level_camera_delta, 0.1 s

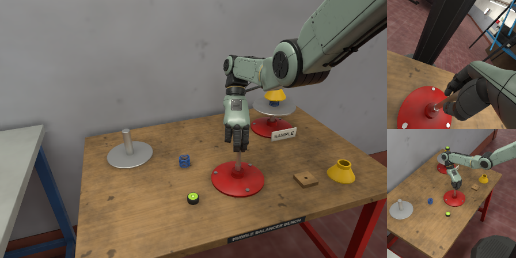R 135 521 771, -1 100 0, -12 0 -99, 13, tips 20 38 149, 31 70 150, 8 70 150, -13 48 80. Base. Camera 669, -2 51 86, 100 4 0

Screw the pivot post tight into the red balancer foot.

R500500500500500500496t500499500i500495500m500495500r500500500
